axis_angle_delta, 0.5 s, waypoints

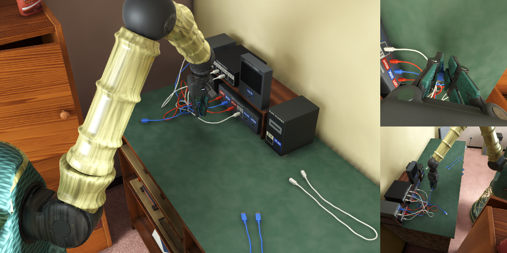R 668 -480 945, 13 6 -99, -35 94 1, 14. Base. Camera -583 -614 1862, 78 11 -62, 11 -99 -3

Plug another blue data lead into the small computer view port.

position: -2.0 -7.2 -2.8; rotation: 0.00 0.01 -1.00 42.2; gripper: 0.0
base: 0.0 0.0 0.0
